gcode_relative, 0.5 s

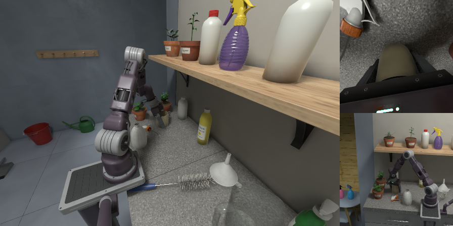R 404 317 23, 33 -12 -94, 34 94 0, 79. Camera 147 -377 513, 35 80 -49, 91 -41 0

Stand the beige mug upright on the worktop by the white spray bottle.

G91 G1 X0.4 Y-0.1 Z-1.8 A0.0 B0.0 C0.0 S99.8
